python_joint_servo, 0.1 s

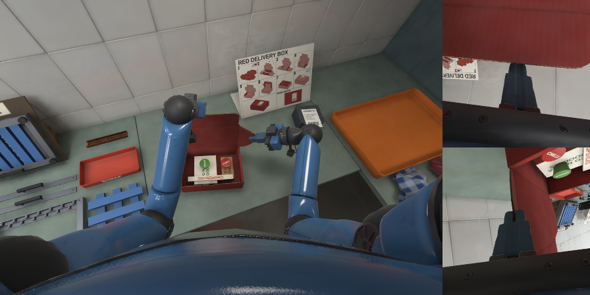R joints 19 4 97 55 -91 -77, 521 -171 184, 35 75 -57, -91 42 0, 2. L joints -22 14 120 -8 -93 8, 575 47 328, 66 -11 -75, 18 98 1, 0. Torso joints 780. Base. Head -5 61. Camera 95 -5 888, 49 -4 -87, -8 -100 0
right.servo_j([0.323, 0.075, 1.691, 0.960, -1.589, -1.346])
right.gripper.move(0.002)
left.servo_j([-0.388, 0.242, 2.098, -0.144, -1.621, 0.142])
left.gripper.move(0.000)
torso.move(0.780)
base.move(0.000, 0.000, 0.000)
head.move(-0.079, 1.061)

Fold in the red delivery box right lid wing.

right.servo_j([0.320, 0.072, 1.698, 0.952, -1.584, -1.343])
right.gripper.move(0.001)
left.servo_j([-0.397, 0.207, 2.126, -0.150, -1.615, 0.150])
